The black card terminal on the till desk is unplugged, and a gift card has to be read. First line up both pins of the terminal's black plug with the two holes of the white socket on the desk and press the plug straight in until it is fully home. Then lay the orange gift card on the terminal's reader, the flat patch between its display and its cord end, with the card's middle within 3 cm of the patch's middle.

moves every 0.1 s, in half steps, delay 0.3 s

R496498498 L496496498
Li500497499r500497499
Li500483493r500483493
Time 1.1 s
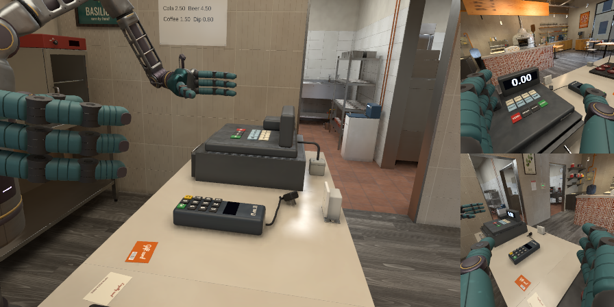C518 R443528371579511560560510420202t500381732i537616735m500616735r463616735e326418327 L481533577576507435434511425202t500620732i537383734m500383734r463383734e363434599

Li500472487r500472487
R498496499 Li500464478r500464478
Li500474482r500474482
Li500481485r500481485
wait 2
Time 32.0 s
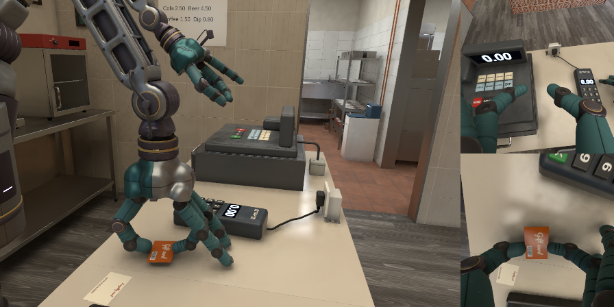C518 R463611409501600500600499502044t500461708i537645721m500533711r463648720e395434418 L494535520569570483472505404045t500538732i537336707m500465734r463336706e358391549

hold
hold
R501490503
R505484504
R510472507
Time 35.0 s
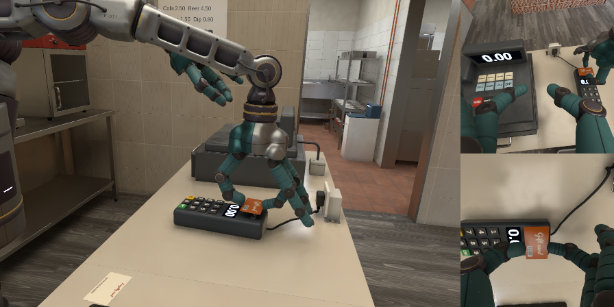C518 R517597443499600500596501471044t500461708i537639725m500533711r463645722e409481433 L493535520569570483472505404045t500538732i537336707m500465734r463336706e358391548

hold
R493494496
hold
hold
hold
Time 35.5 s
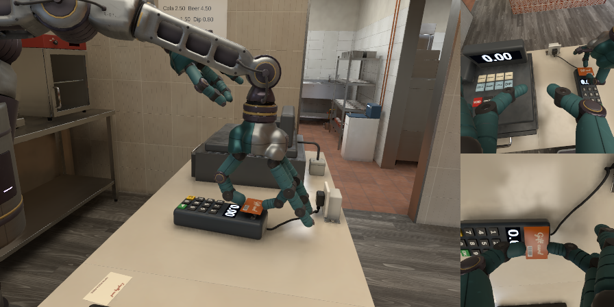C518 R517597443500600500596500471044t500461708i537639725m500533711r463645722e409481433 L493535520569570483472505404045t500538732i537336707m500465734r463336706e358391549

hold
R495506496
R494514495498500499500
R494522495
R495522496
R495518496
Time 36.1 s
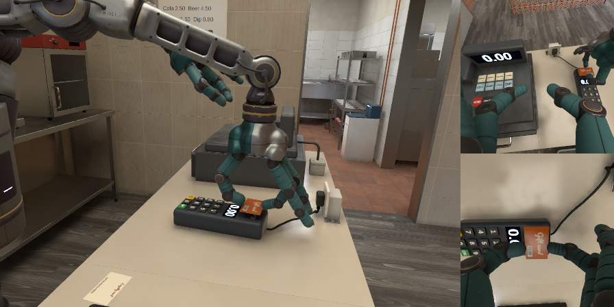C518 R517599442500600500596500471044t500461708i537639725m500533711r463645722e409481433 L493535520569570483472505404045t500538732i537336707m500465734r463336706e358391549

R495512497
hold
hold
hold
Rt500502499m500497499r500504497
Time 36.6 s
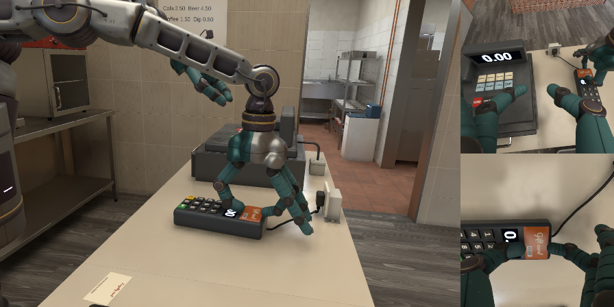C518 R517602442500600499596500471044t500461708i537639725m500533711r463645722e410483433 L493535520569570483472505404045t500538732i537336707m500465734r463336706e358391549

R494500499t500501500m500499500r500501499
Rt500500501m500501500r500501500
R494498499t500499503m500502500r500501499
Rt500497505m500503500
R495496497t500497506m500503500
R492494498t500494509m500503502
R492488498t500490510
R489478499t500493505
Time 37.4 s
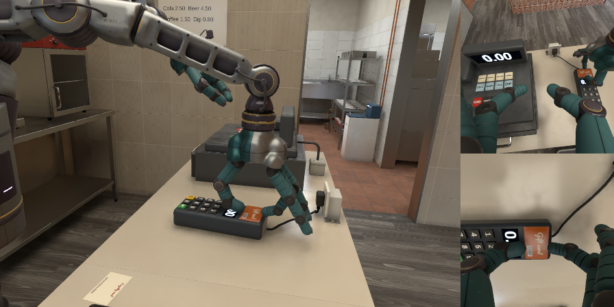C518 R517602442500600500596500471046t500461709i537639725m500535710r463644723e410483433 L493535520569570483472505404045t500538732i537336707m500465734r463336706e358391549

R486466497t500497500
R478448494498500495500t500498499i500502499m500501502r500502499
R468432489498500490500t500501497i500513492m500502504r500510493e473386527
R456432485497500487500t500503497i500518487r500513490
R449440482495500487500i500517487
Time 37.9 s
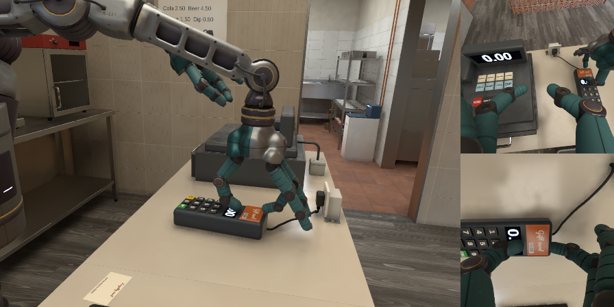C518 R516597442500600500596500471055t500455717i537639725m500538712r463645722e408473434 L494535520569570483472505404045t500538732i537336707m500465734r463336706e358391549

R448446479495500487500i500512490r500507494
R443444476496500485500i500507494r500506494
R434440470495500482500i500504496r500506494
R425434467494500481500i500503498r500506494
R417428466493502479500r500504497
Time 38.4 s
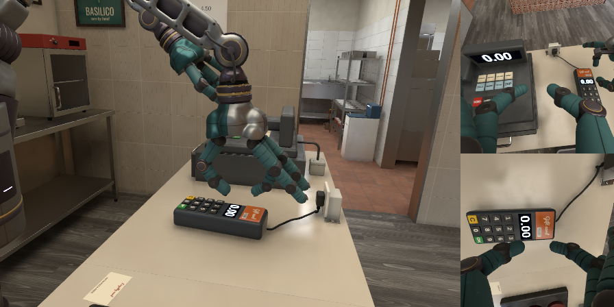C518 R507584438512599498595488471054t500457715i537659710m500540716r463657713e398444439 L493535520569570483472505404045t500538732i537336707m500465734r463336706e358391549

R414426467493502479500
R418432467494502481500r500506494
R434444470494502486500r500505495
R455462478495502491500
R475478488496500498500
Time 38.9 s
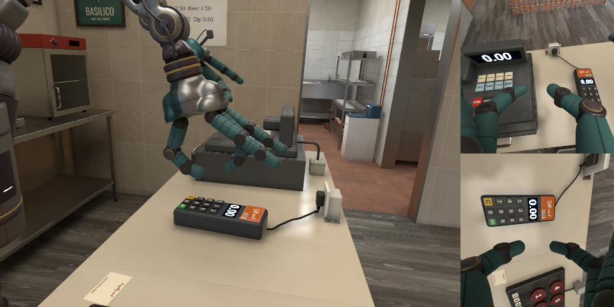C518 R490568431533594495590467472054t500458714i537665706m500540716r463659711e376413440 L493535520569570483472505404045t500538732i537336707m500465734r463336706e358391549

hold
R499496497498500504500
hold
hold
hold
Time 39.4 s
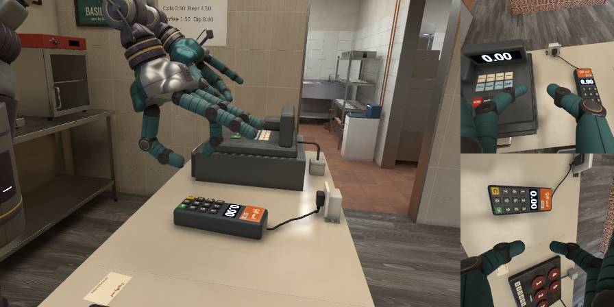C518 R480559426543590493586457473054t500458714i537664707m500540716r463664707e364402438 L493535520569570483472505404045t500538732i537336707m500465734r463336706e358392549

hold
R499496497
R501496498
hold
hold
